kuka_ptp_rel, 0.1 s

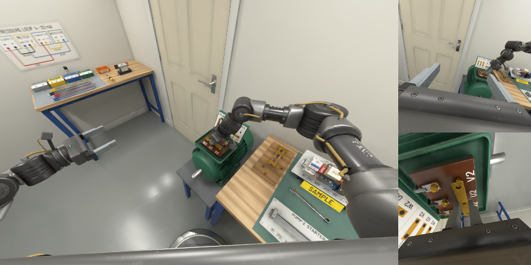R joints 79 25 -93 93 -61 -19 -70, 586 -102 83, 29 26 -92, -68 74 -1, 19. L joints -9 50 20 120 -41 13 -119, 488 348 264, 71 -71 -7, -70 -71 4, 110. Torso joints 814. Camera 126 -3 659, 68 -3 -74, -4 -100 0

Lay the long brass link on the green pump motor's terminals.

R: PTP_REL {A1 0.03, A2 0.03, A3 0.02, A4 0.11, A5 -0.04, A6 -0.03, A7 0.08}
R: GRIP(0.0)
L: PTP_REL {A1 -0.05, A2 0.01, A3 0.08, A4 0.09, A5 0.00, A6 -0.01, A7 0.06}
